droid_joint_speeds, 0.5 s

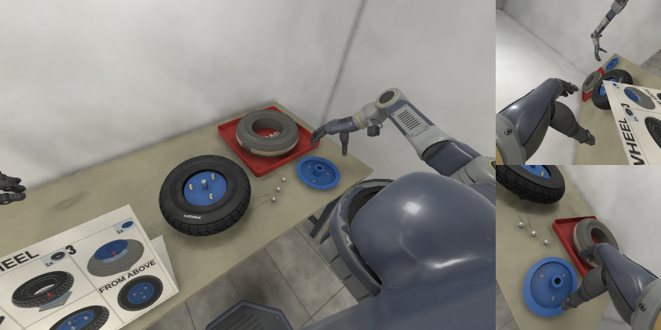R joints 93 82 -87 59 117 -74 -71, 396 -583 956, 0 1 -100, 85 52 1, 96, tips 15 -12 123, 21 106 124, 4 106 125, -13 107 121, -28 103 103. L joints 58 64 -38 81 113 -100 -65, 472 255 1143, 25 -46 -85, -1 88 -48, 96, tips 15 12 123, 21 -105 125, 4 -106 125, -13 -107 122, -29 -105 102. Torso joints 594. Base. Camera 100 -42 1454, 57 -35 -74, -53 -85 0

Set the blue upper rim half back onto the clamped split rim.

[-0.05, -0.27, -0.09, -0.17, -0.10, 0.17, -0.22, 0.01, 0.000, 0.000, 0.000, 0.000, 0.000, 0.000, 0.000, 0.000, 0.000, 0.000, 0.000, 0.000, 0.000, 0.000, 0.000, 0.01, -0.01, 0.00, 0.00, 0.00, -0.01, -0.02, 0.00, 0.000, 0.000, 0.000, 0.000, 0.000, 0.000, 0.000, 0.000, 0.000, 0.000, 0.000, 0.000, 0.000, 0.000, 0.000, 0.004, 0.000, 0.000, 0.000]
